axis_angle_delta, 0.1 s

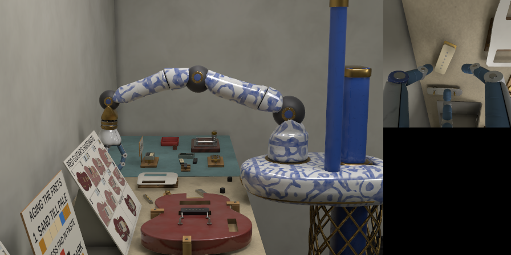R 707 -51 88, 6 0 -100, -85 52 -5, 65, tips 0 -40 146, 35 20 146, -35 21 146. Base. Camera 387 1869 600, 1 -98 -19, -100 -1 -1

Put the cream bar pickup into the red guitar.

position: 1.0 -1.1 -2.0; rotation: -0.10 -0.07 0.99 8.1; gripper: 6.5; thumb: 0.0 0.0 0.0; index: 0.0 0.0 0.0; middle: 0.0 0.0 0.0
base: 0.0 0.0 0.0
